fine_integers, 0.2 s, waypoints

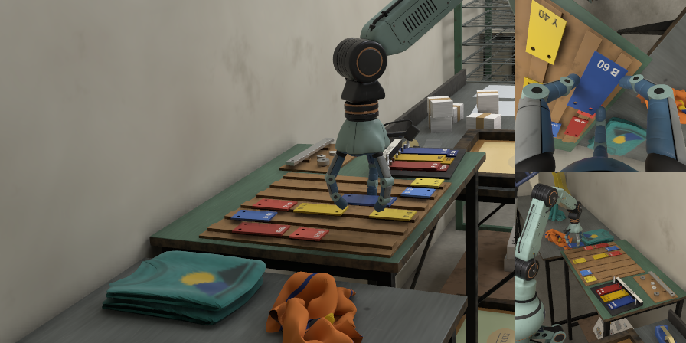R 335 302 81, 0 1 -100, -2 100 1, 64, tips 0 -42 147, 33 20 146, -34 20 146. Base. Camera -177 1688 559, 45 -85 -27, -89 -45 -7
33480,30194,8135,353,-31391,-194,6406,0,-4212,14676,3290,2012,14615,-3392,2005,14643,0,0,0

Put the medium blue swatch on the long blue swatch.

34107,24565,8535,387,-31380,-157,4912,0,-3645,14593,3176,1526,14608,-3239,1653,14607,-8,-19,1
